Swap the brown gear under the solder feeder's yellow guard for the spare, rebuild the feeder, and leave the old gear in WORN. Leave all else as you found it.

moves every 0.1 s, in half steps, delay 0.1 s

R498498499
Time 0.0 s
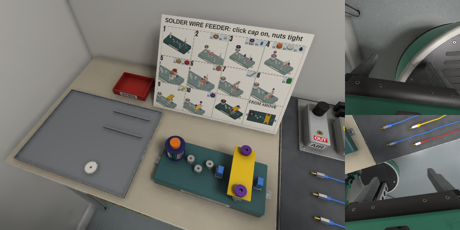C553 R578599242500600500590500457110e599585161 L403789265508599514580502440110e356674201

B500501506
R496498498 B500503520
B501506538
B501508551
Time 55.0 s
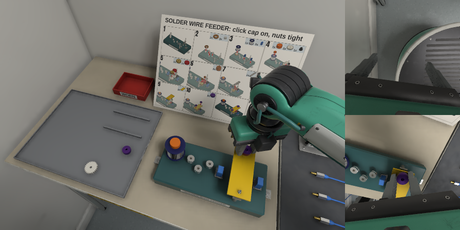C553 R536619310500600500598500517026e592565235 L384754258505599515591502459110e352639185

hold
R499498497500500500500
hold
hold
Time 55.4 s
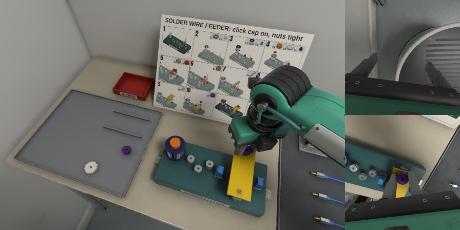C553 R536619310500600500598500518026e592565235 L384754258505599515591502459110e352639185

hold
R498498499500500500500
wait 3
R499498497500500500510
R499498497500500500508
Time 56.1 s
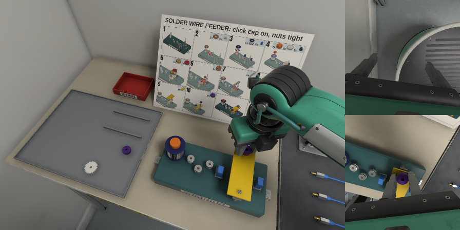C553 R536619310500600500598500519036e592565235 L384754258505599515591502459110e352639185

R498498499500502500500
R497498497500526500500
R495498496498560499500
R495498496498588499500
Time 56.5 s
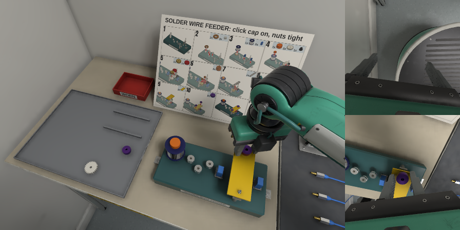C553 R536619309500600500600500505034e592565235 L384754258505599515591502459110e352639185

R497498497500606500500
R499498497501614498500
R498498499501616498500e499502502
R498498499500614500500
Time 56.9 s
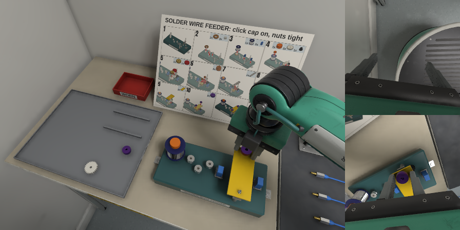C553 R536619309500600500566499425034e591567235 L384754258505599515591502459110e352639185

R498498499502616501500
R499498497500616500500
R497498497500614500500
R496498498500614500500e499500502
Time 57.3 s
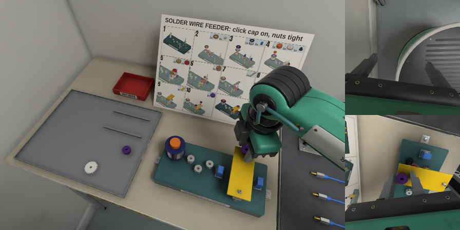C553 R536619309500600499486499401034e591568235 L384754258505599515591502459110e353639185

R498498499501616498500
R498498499501616498500
R498498499502616501500
R499498497500616500500
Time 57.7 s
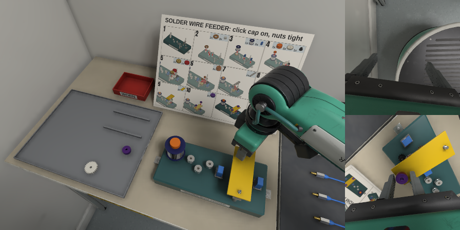C553 R536619309500600500415500447034e591569235 L384754258505599515591502459110e352639185

R499496497500616500500
R496498498501616498500e499502502
R498498499501616498500
R498498499500614500500
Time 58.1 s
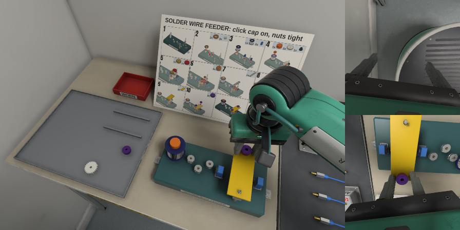C553 R536619309500600500405500530034e591570235 L384754258505599515591502459110e352639185

R498498499500616500500
R498498499500618500500
R498498499500616500500e500502500
R497498497500616500500
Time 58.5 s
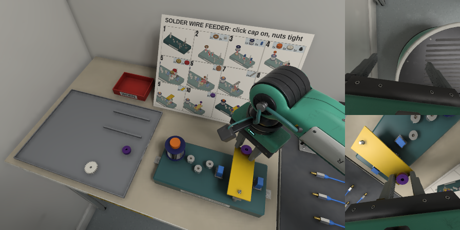C553 R536619309500600500462500592034e590572235 L384754258505599515591502459110e352639185

R499498497501614498500
R498498499501598498500
R496498498500570500466
R496498498500540500500
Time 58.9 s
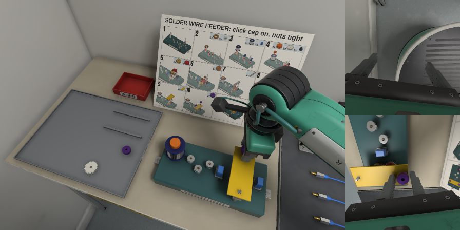C553 R536619310500600500531500595026e590573235 L384754258505599515591502459110e352639185

R497498497
R497498497500502500500
hold
R497498497500476500500
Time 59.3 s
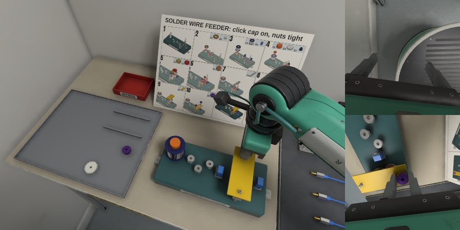C553 R536619310500600500537500593026e590573235 L384754258505599515591502459110e352639185

R497498497500442500500
R497498497500412500500
R497498497500394500500e501488503
R497498497498386499500
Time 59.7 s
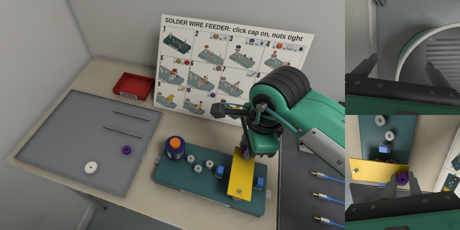C553 R536619309500600500491500600026e590573235 L384754258505599515591502459110e352639185

R497498497498382499500
R497498497498384499500
R496498498500384500500
R496498498500384500500
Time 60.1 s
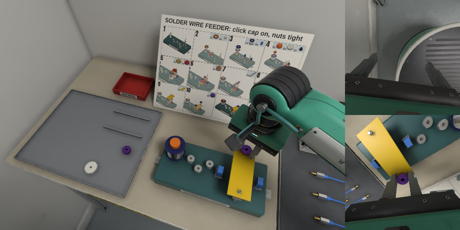C553 R536619309500600500413500549026e591571234 L384754258505599515591502459110e352639185

R496498498498382499500e500490504
R496498498498382499500
R496498498500384500500
R496498498500384500500
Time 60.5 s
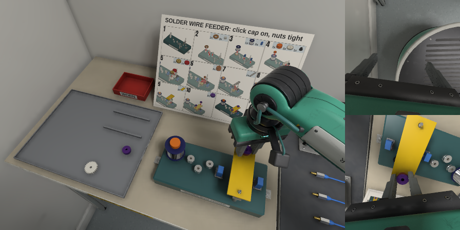C553 R536619309500600500406500465026e591569235 L384754258505599515591502459110e353639185

R494498498500382500500
R494498498500382500500
R494498498500384500500e501490503
R494498498500382500500
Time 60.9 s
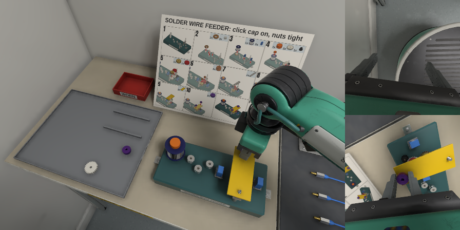C553 R536619309500600500467500406026e591568235 L385754258505599515591502459110e353639185

R494498498500382500500
R494498498500382500500
R493498497500384500500
R493498497500382500500
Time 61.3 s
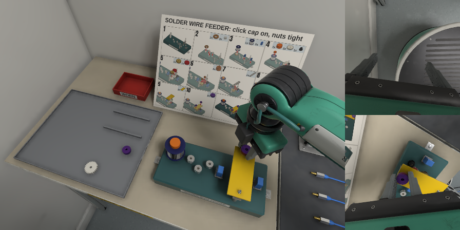C553 R536619310500600500550500414026e591567235 L384754258505599515591502459110e352639185

R493498495500382500500e502488501
R493498495500382500500
R495498496498384499500
R495498496498402499500
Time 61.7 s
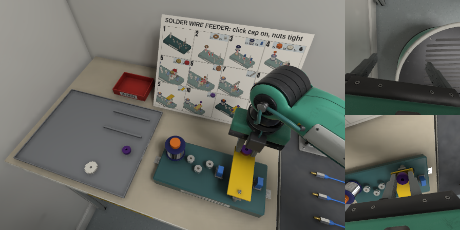C553 R536619310500600500598500482026e592565235 L384754258505599515591502459110e352639184

R495498496498428499500
R495498496498458499500
R495498496498482499500
hold
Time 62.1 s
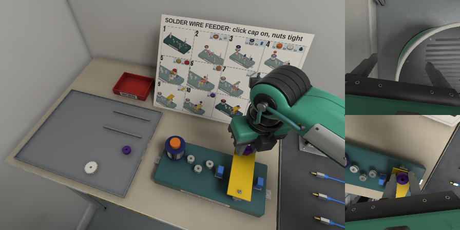C553 R536619310500600500599500517026e592565235 L384754258505599515591502459110e352639184

hold
R496498498500500500500
hold
hold
hold
R498498499
hold
hold
hold
R498498499500500500510
R498498499500500500508
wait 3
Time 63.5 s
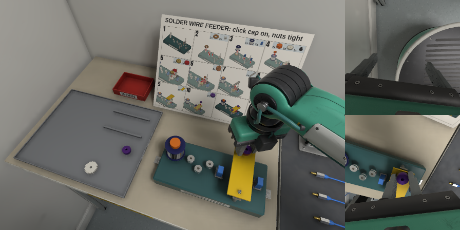C553 R536619310500600500598500518026e591565235 L384754258505599515591502459110e352639185

hold
R497498497500502500500
R497498497500528500500
R496498494500560500500
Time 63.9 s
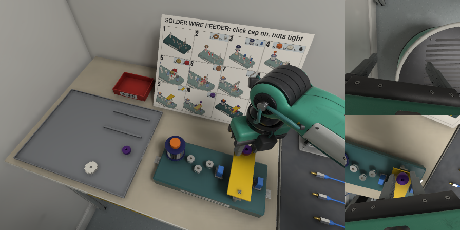C553 R536619310500600500599500514034e591565235 L384754258505599515591502459110e352639185

R495498496500588500500
R497498497500606500500
R498498499500612500500
R498498499500614500500e499500502
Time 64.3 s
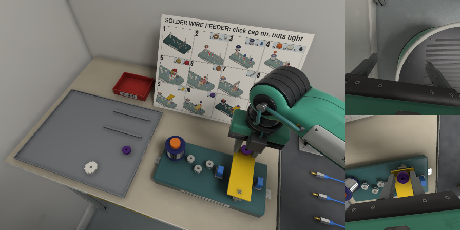C553 R536619309500600500586500449034e591567235 L384754258505599515591502459110e352639185

R499498497500616500500
R499498497500616500500
R498498499500618500500
R498498499500616500500
